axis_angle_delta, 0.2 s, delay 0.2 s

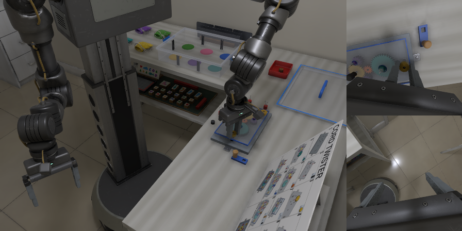R 333 -402 96, 23 -13 -97, -1 -99 13, 110. L 446 198 50, 0 0 -100, -8 -100 0, 25. Base. Camera 954 -413 789, -63 44 -64, 60 80 -4

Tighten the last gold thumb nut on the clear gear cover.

right position: 0.0 0.0 0.0; rotation: 0.92 -0.39 0.01 0.1
left position: -0.1 0.0 0.0; rotation: 0.00 0.00 -1.00 59.1; gripper: 0.0
base: 0.0 0.0 0.0
